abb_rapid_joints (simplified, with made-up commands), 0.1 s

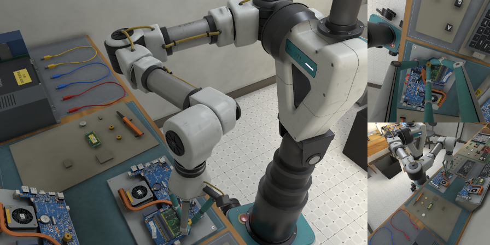R joints 88 8 -88 123 83 -96 113, 380 138 42, 0 0 -100, 100 4 0, 10, tips 0 -12 198, 9 5 199, -11 5 199. Torso joints 269. Base. Camera 492 487 694, -20 -71 -68, -96 28 0
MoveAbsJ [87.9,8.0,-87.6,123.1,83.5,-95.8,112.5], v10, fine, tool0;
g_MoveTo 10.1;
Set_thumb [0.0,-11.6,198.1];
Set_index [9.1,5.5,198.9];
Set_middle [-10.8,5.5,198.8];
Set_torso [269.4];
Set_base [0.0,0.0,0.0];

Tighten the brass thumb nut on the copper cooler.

MoveAbsJ [86.1,7.9,-86.2,123.1,82.7,-97.7,151.8], v80, fine, tool0;
g_MoveTo 0.0;
Set_thumb [0.0,-3.0,195.2];
Set_index [-6.3,1.7,193.1];
Set_middle [3.2,-2.6,193.4];
Set_base [0.2,0.0,0.0];
